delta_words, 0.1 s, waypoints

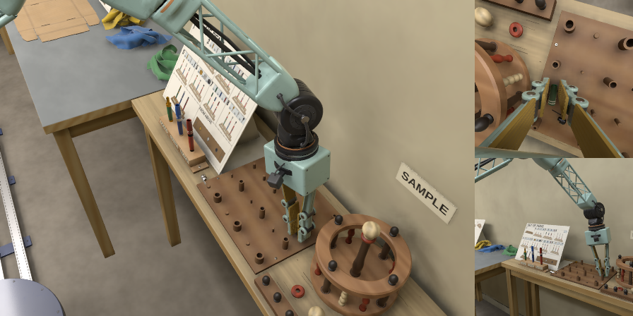R 145 838 596, 11 98 -14, -63 17 76, 21. Camera 869, 0 71 71, 100 0 0

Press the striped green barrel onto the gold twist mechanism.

R down 5 ccw 1
